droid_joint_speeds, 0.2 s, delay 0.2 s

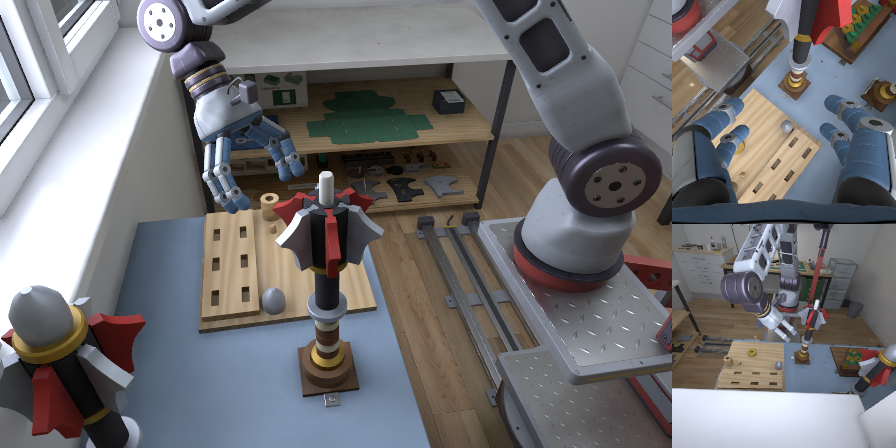R joints 15 34 85 19 92 -61, 798 -55 279, -39 44 -81, 75 66 0, 90, tips 19 -53 147, 18 54 147, -18 53 147, -18 -53 147. Torso joints 365. Base. Camera 791 545 686, -13 -77 -63, -99 16 1

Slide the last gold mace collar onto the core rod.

[0.50, 0.14, 0.34, 0.30, -0.29, -0.06, 0.28, 0.000, 0.000, 0.000, 0.000, 0.000, 0.000, 0.000, 0.000, 0.000, 0.000, 0.000, 0.000, 0.000, 0.000, 0.000, 0.00]
